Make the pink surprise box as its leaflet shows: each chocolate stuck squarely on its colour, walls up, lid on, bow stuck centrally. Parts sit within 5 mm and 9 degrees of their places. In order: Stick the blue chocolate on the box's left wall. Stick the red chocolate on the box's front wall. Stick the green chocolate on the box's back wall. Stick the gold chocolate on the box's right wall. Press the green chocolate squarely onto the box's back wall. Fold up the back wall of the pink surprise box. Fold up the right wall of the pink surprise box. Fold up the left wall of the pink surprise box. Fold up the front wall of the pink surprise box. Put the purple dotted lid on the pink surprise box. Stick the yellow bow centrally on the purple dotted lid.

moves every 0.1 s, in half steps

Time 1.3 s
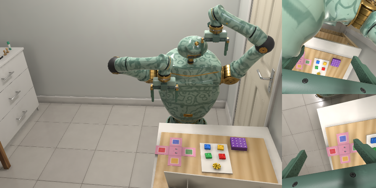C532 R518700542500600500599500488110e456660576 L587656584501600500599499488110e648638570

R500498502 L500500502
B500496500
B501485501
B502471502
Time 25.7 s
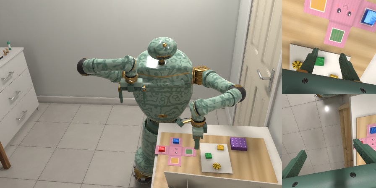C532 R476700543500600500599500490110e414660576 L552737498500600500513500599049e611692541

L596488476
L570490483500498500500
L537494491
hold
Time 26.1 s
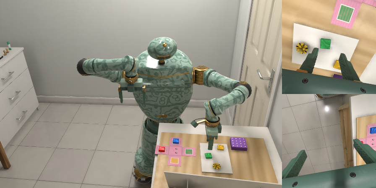C532 R476700543500600500599500490110e414660576 L568735494499600500512500599049e619691546

L502498500
hold
L500502500
L498520496500494498500
L495540492500488498500e493530493
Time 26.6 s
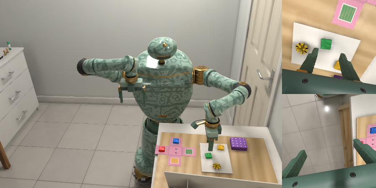C532 R476700543500600500599500490110e414660576 L568736494500600500511500599049e619691545

L495556490500486500500
L497562490500488500500
L498550494
L498530498
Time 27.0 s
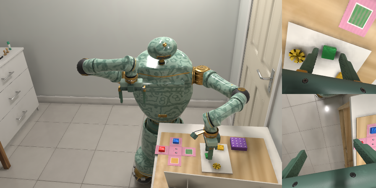C532 R476700543500600500599500490110e414660576 L567748492501600501502499600049e617699544

L500512502
hold
hold
hold
L500498500500500500472
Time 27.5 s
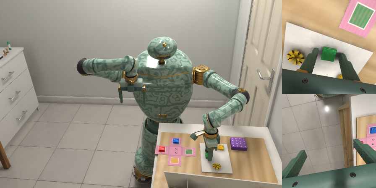C532 R476700543500600500599500490110e414660576 L567750492501600500502500600049e617700544

hold
hold
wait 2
L500498502
L500496502498500502490
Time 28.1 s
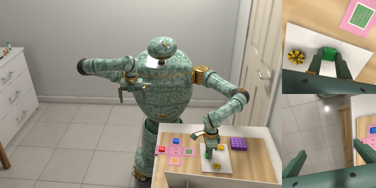C532 R476700543500600500599500490110e414660576 L567750492501600500502500600029e617700544

L500492502
L498480502500500500500
L494462504
L477452512500504500500
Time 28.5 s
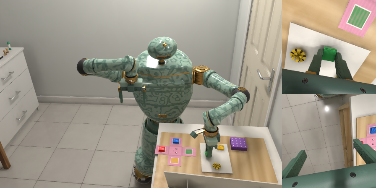C532 R476700543500600500599500490110e414660576 L566746492500600500502500600029e617698544

L452450528500508500500
L431460539500512500500
L418472546500516500500
L424484542500514500500
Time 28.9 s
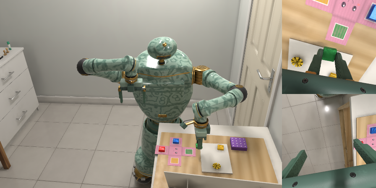C532 R476700543500600500599500490110e414660576 L553738499500600499511501599029e612693542

L439490535502510500500
L462492523502506500500
L483496511
L496498504500502502500
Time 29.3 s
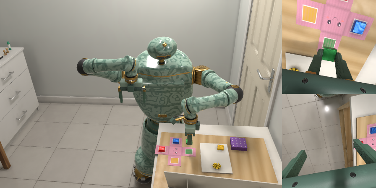C532 R476700543500600500599500490110e414660576 L545736504501600500516500599029e607692540

hold
hold
L500518500
L500538500
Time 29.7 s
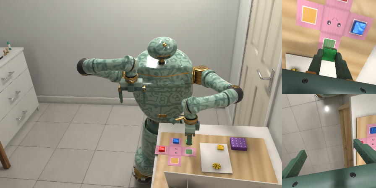C532 R476700543500600500599500490110e414660576 L544738503500600500516500599029e607693540

L500554500e504540498
L500556500e504542498
L500544502
L502526502
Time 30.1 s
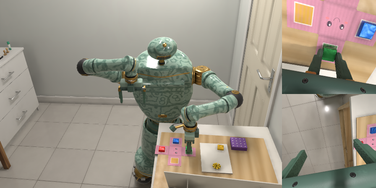C532 R476700543500600500599500490110e414660576 L544748503500600500516500599029e607700539

L502510502
hold
L500500500
hold
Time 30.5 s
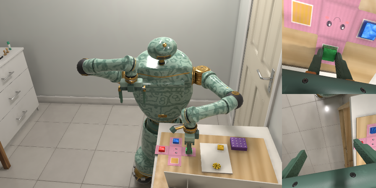C532 R476700543500600500599500490110e414660576 L544750503500600500516500599029e608701540

hold
L500504502
L500508500
L500508500
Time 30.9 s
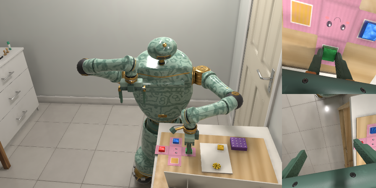C532 R476700543500600500599500490110e414660576 L544751503500600500516500599029e608702540

L500504500500500500510
hold
hold
hold
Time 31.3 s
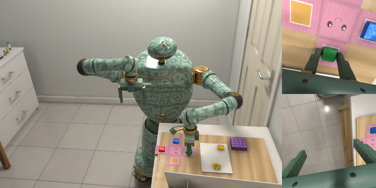C532 R476700543500600500599500490110e414660576 L544752503500600500516500599039e607702540

L500496502
L502486502
L502476502498500500475
L500480502
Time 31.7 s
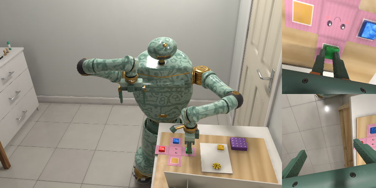C532 R476700543500600500599500490110e414660576 L545749503500600499516501599014e608701540

L500490500500500500500
L500498500
hold
L500504502
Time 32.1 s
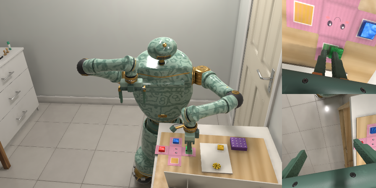C532 R476700543500600500599500490110e414660576 L545749503500600500516500599014e608700540

L500510502
L500514502
L500514500
hold
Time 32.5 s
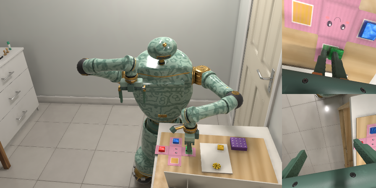C532 R476699543500600500599500490110e414660576 L544750503500600500516500599014e608701540

hold
hold
L500512500
L500514500
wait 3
L502502500
L502488500
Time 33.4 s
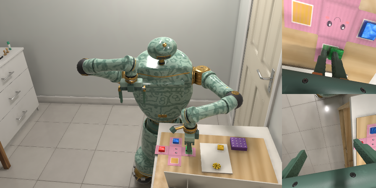C532 R476700543500600500599500490110e414660576 L544750503500600500516500599014e607701539

L506468500
L518448503498500500536
L552450506500498500500
L586460509
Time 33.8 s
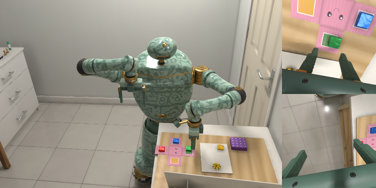C532 R476700543500600500599500490110e414660576 L549742504500600500516500599050e611696541

L608472511500496500500
L613478511
L613482511502496500500
L609484511
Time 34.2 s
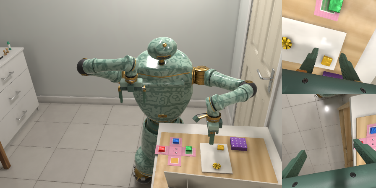C532 R476700543500600500599500490110e414660576 L572737506499600499513501599050e628693552

L592486509500498498500
L566490507500498498500
L534494505
hold
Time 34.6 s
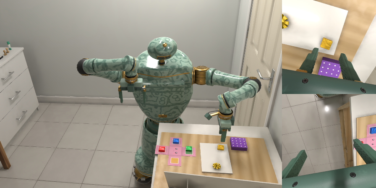C532 R476700543500600500599500490110e414660576 L586735507500600500512500599050e636692559

hold
hold
L498520496500508500500
L497540492500516500500
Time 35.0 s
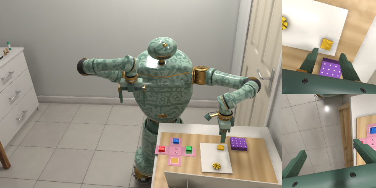C532 R476700543500600500599500490110e414660576 L586738507500600500516500599050e636693559

L497558490500520500500e496532494
L497562492500518500500
L498552496
L498532500498504500500
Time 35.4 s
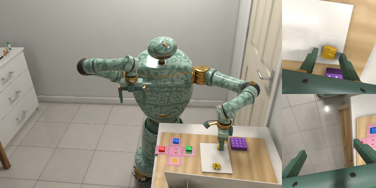C532 R476700543500600500599500490110e414660576 L586749505500600500525500597050e636698558

hold
L500502502
hold
hold
L500498500500500500471
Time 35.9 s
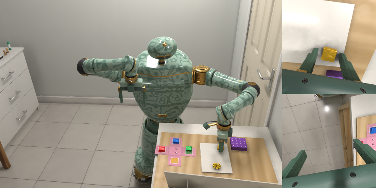C532 R476700543500600500599500490110e414660576 L586750505500600500526500597050e636699558

hold
hold
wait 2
L500498502500500500491
hold
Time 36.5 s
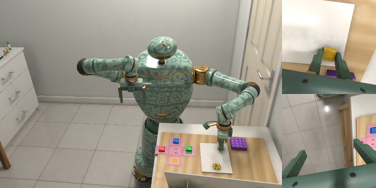C532 R476700543500600500599500490110e414660576 L586750505500600500526500597029e636699558

L500494502
L500486500
L492464499500498500500
L478446496
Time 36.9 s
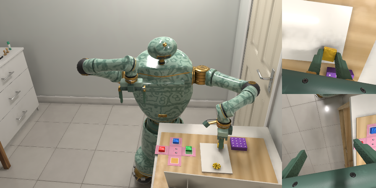C532 R476700543500600500599500490110e414660576 L585745505500600500525500597028e635698558

L439450485500498500500
L400466474500496500500
L376480470500494500500
L372488468500494500500
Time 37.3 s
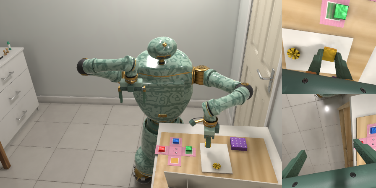C532 R476700543500600500599500490110e414660576 L564739499500600501522499597028e622693547

L372490470498494500500
L372490470498494500500
L372490468498494502500
L376492468498494502500
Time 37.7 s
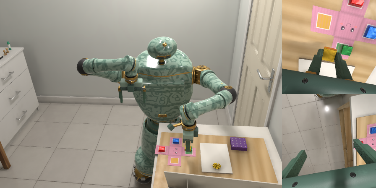C532 R476700543500600500599500490110e414660576 L538737492501600501518499598028e598691537

L398494476
L425494482
L463496489498498502500
L488498497
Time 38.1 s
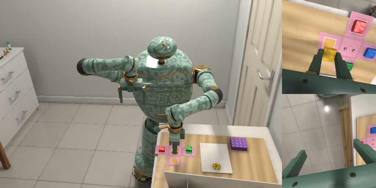C532 R476700543500600500599500490110e414660576 L525736489500600501516499599028e580690535

L500500500
hold
L500502502
L500518502e502520496
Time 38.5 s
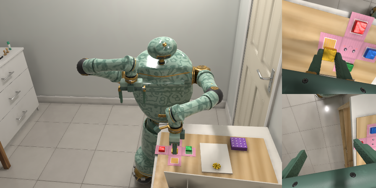C532 R476700543500600500599500490110e414660576 L524737489500600500516500599028e580690535

L500536502
L500554502
L500558502
L500546504
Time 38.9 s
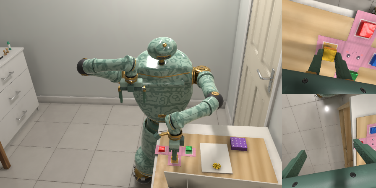C532 R476700543500600500599500490110e414660576 L524748489500600501516499599028e581697535

L500528502
hold
hold
hold
L500504500
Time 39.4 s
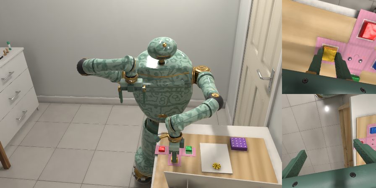C532 R476700543500600500599500490110e414660576 L524750489500600500516500599028e581699535

L500510500
L500510502
L500504502498500500510
hold
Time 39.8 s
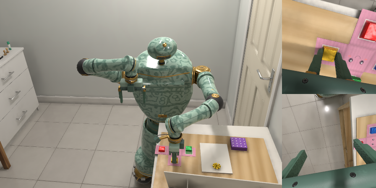C532 R476700543500600500599500490110e414660576 L524752489500600500516500599036e581700535

hold
hold
L500496502
L500484502
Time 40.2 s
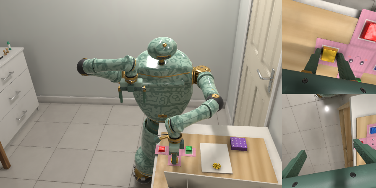C532 R476700543500600500599500490110e414660576 L524752489500600500516500599038e581701534

L500476502500500500475
L500480500
hold
hold
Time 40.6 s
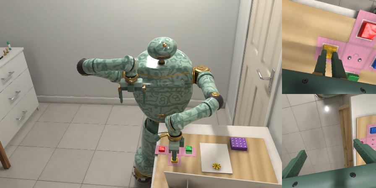C532 R476700543500600500599500490110e414660576 L524749489500600500516500599013e581698535

hold
L502504502
L502510502
L500514502
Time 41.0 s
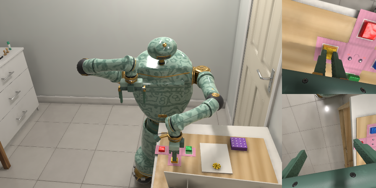C532 R476700543500600500599500490110e414660576 L524750489500600500516500599013e581699535

L500512502
L500512502
hold
hold
R515514487510516497500 L500502500
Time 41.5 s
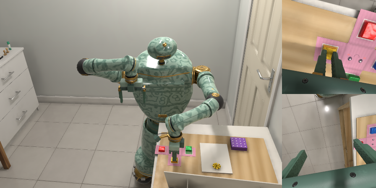C532 R476700543500600500599500489110e414660576 L524750489500600500516500599013e581699535

R534530473523534494460 L500490502
R552548456533554489460 L506470502
R564558447539566485460 L517452507500500500540
R569564443542572477477 L548456524500500500540
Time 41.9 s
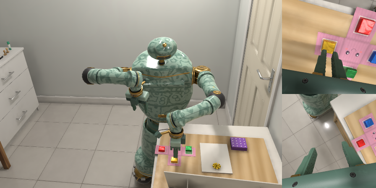C532 R488710533513596523587500451048e422668565 L527744490500600500516500599027e583696535

R571566441538574471500 L579474538500500500540
R571566443533576464500 L599488548502500500540e611504517
R571564443529574462500 L597496548502500500530
R569566443523576458500 L581500541
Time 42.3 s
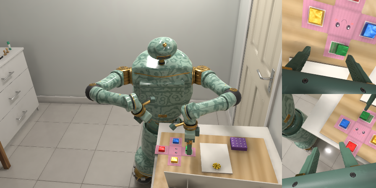C532 R501723523545584530555500417047e424688556 L544741498500600499516501599083e604696539

R571566441518576453500 L560500531
R569566443510576451500 L533500519
R565562445506574452500
R554550454501562458500
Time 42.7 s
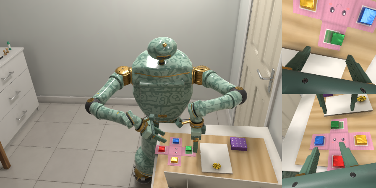C532 R515737512578562504506500400047e420712558 L552742502500600499516501599083e613696542

R541534467499546468500
R521516484495526482500
hold
hold
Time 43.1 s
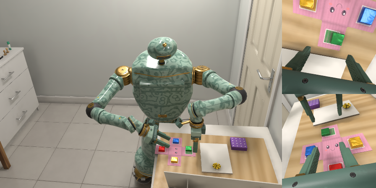C532 R521742507586550486484500401047e418722561 L552742502500600500516500599083e612696542

hold
R500500500500500500500
hold
R502506500
R502518496
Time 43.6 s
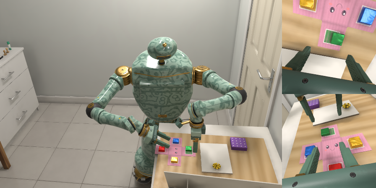C532 R521743507586550486484500401047e419722561 L552742502500600500516500599083e612696542

R502530494
R502536494
R502532496
R502524500
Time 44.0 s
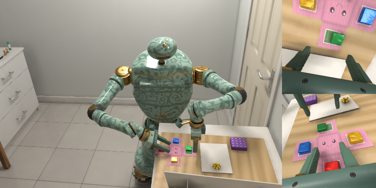C532 R521749506586550486484500401047e420726562 L552742502500600500516500599083e612696542

R502514500
hold
hold
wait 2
R498498502
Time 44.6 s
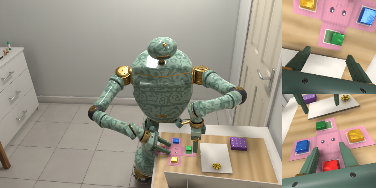C532 R522752506586550486484500401047e421727562 L552742502500600500516500599083e612696542

hold
hold
R500498502
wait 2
R500500502
R500506502
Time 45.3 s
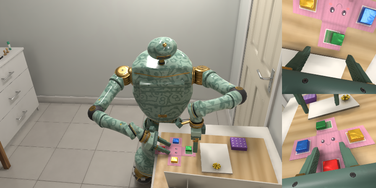C532 R521752506586550486484500401047e420727562 L552742502500600500516500599083e612696542

R500512502
R502514500
R502518500
hold
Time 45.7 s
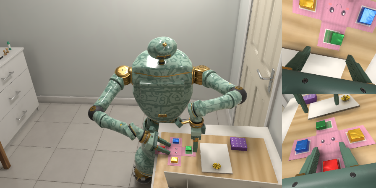C532 R522752506586549486484499401047e421728562 L552742503500600500516500599083e612696542

hold
R498518502 L487508509500500500466
R500520502 L474518518
L468532524500498500500
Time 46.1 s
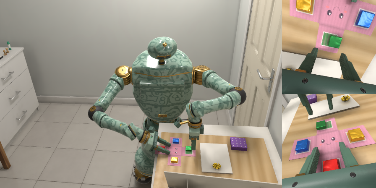C532 R521752506587548486484499401047e420728562 L549743504500600500516500599049e611697541

R500518500 L470542522
L481540513
L494526504
L500512502
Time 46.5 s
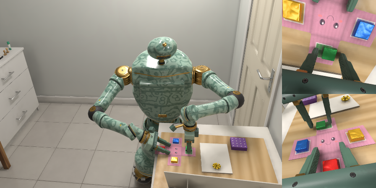C532 R521752506587548486484500401047e420728562 L545751507500600500515500599049e610702540

hold
hold
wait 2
L500500498
L500500496
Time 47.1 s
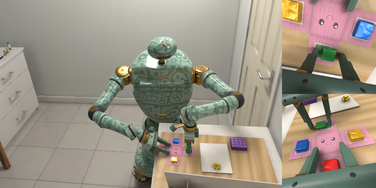C532 R521752506587548486484500401047e420728562 L545751508500600500515500599049e610702540

hold
hold
hold
L500500498500500500472
hold
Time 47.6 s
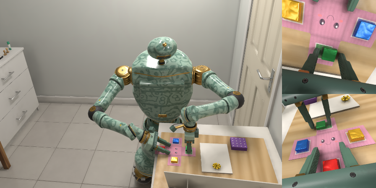C532 R521752506587548486484500401047e420728562 L545751507500600500515500599031e610702540

hold
L500502500
hold
L500500500500500500491
L500498496
